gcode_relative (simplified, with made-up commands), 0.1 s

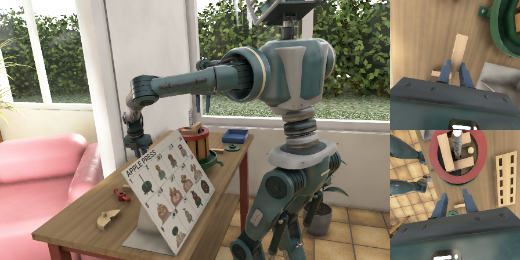R 458 41 279, -10 19 -98, 87 49 1, 36. L 503 368 117, 10 -18 -98, -86 -50 1, 21. Base. Camera -655 1003 648, 74 -60 -30, -65 -76 -6

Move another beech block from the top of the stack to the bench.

T1 G91 G1 X-9.3 Y17.2 Z-1.0
T2 G91 G1 X2.5 Y9.5 Z-18.7 A0.0 B0.0 C0.0 S0.0
